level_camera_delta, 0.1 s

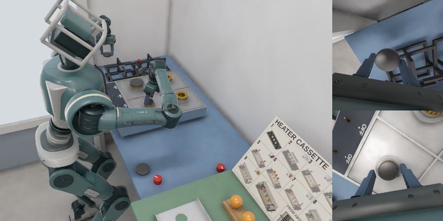R -38 930 1254, -20 98 8, 36 0 93, 59. L -324 932 1726, 1 100 0, 99 -1 -16, 57. Base. Camera 1066, 3 62 78, 100 -6 0

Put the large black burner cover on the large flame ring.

R499483486500500501525 L550475471500503500490 B500500500
